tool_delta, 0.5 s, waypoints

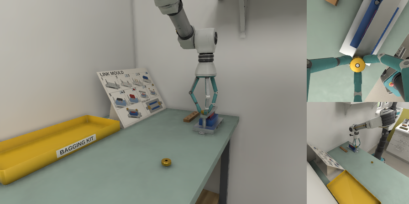R 209 217 752, 0 100 0, 81 0 -58, 24, tips 0 -19 198, 16 9 199, -16 9 198. Base. Camera 309, -1 22 98, 100 4 0

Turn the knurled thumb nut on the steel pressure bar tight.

R500499500500500620486t500509497i486494495m512491495 B500500500
